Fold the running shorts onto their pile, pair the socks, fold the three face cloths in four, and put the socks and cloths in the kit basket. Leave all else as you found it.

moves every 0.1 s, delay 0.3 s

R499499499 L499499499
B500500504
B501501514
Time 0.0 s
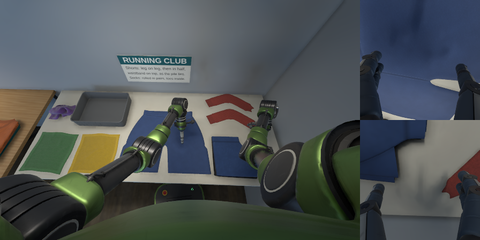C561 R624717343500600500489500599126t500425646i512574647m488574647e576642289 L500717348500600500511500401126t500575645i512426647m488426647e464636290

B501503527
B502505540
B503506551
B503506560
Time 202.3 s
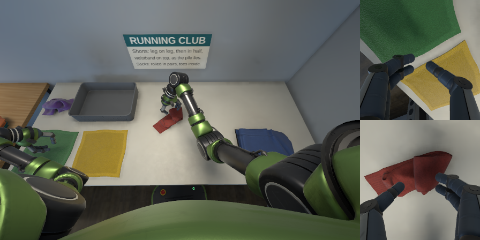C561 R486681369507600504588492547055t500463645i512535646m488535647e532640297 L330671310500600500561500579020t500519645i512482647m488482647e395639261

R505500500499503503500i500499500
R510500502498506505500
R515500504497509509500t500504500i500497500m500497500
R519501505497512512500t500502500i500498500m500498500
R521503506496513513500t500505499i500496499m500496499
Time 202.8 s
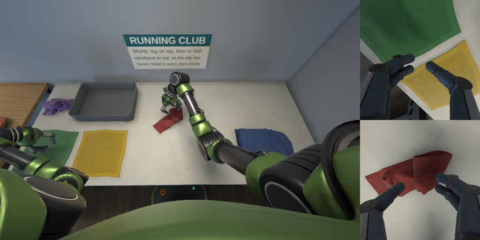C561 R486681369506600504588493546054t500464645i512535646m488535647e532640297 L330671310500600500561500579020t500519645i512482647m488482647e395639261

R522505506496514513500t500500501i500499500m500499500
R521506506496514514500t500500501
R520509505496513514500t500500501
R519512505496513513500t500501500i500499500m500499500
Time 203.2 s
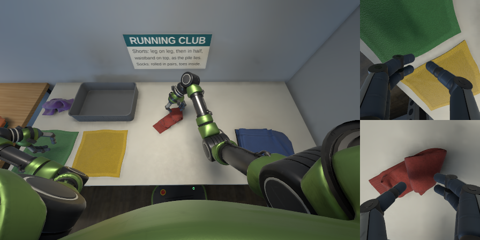C561 R493682371492600499594508532047t500468645i512532646m488532646e538642296 L330671310500600500561500579020t500519645i512482647m488482647e395639261

R517516504497512511500
R511520503498508508500
R506521501499505505500
R501521500
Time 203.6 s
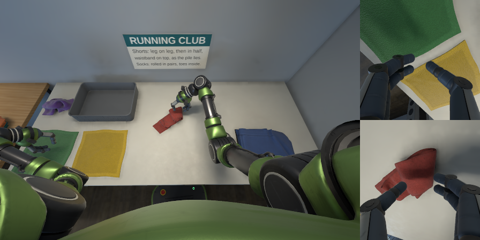C561 R499685373475597497596525515047t500467646i512532646m488532647e544644293 L330671310500600500561500579020t500519645i512482647m488482647e395639261

R498519499
R497515499
R498511499
R499506499
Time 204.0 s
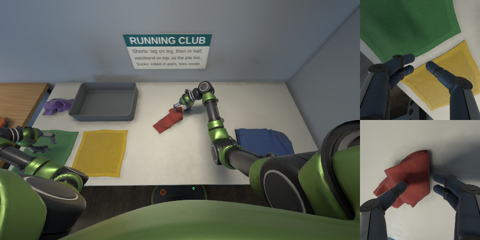C561 R500693374469595497595531509047t500468646i512531646m488531646e546645292 L330671310500600500561500579020t500519645i512482647m488482647e395639261

hold
hold
hold
hold
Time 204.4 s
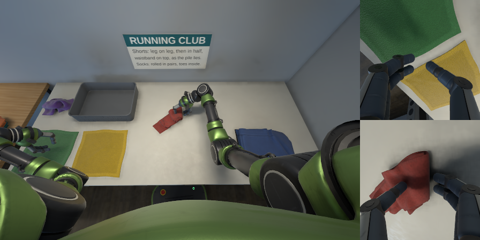C561 R500697374469595497595531509047t500468646i512531646m488531646e546645292 L330671310500600500561500579020t500519645i512482647m488482647e395639261

hold
Rt500501499
Rt500503499i500498500m500498500
Rt500510498i500493499m500493499
R501500499t500503500i500497500m500497500
Rt500510498i500492499m500492499
Rt500500501i500499500m500499500
Rt500505499i500496499m500495499
R501500499t500510497i500491498m500491498
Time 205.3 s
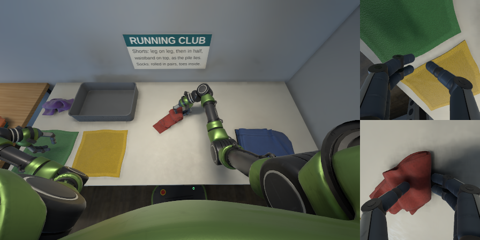C561 R499697374469595497595531509038t500473644i512528646m488528646e546645292 L330671310500600500561500579020t500519645i512482647m488482647e395639261

Rt500513496i500490498m500490498
Rt500518493i500485496m500486496
R501500499t500512496i500490497m500490497
Rt500507499i500493499m500493499
